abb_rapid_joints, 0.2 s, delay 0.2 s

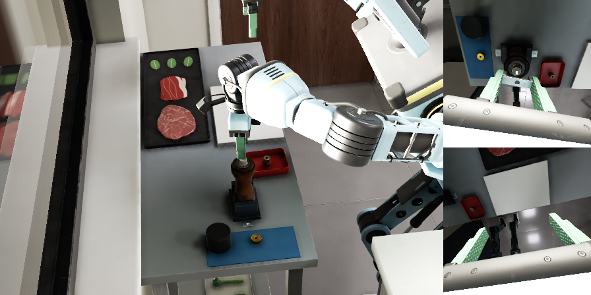R joints 159 45 -98 96 -60 106 -126, 465 -247 319, 1 0 -100, 0 -100 0, 110. L joints 148 25 -107 88 116 -87 46, 536 121 198, 0 -1 -100, -20 -98 1, 48. Torso joints 373. Camera 656 1340 1235, -4 -76 -65, -99 10 -5
T_ROB_R: MoveAbsJ [158.9,45.0,-97.9,96.2,-60.1,106.3,-126.3], vmax, fine, tool0;
T_ROB_R: g_MoveTo 110.0;
T_ROB_L: MoveAbsJ [148.1,25.4,-107.0,87.5,116.1,-87.2,46.0], vmax, fine, tool0;
T_ROB_L: g_MoveTo 48.1;
Set_torso [373.0];

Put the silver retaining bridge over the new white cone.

T_ROB_L: MoveAbsJ [146.8,25.9,-107.4,88.8,114.8,-85.9,46.7], vmax, fine, tool0;
T_ROB_L: g_MoveTo 38.1;
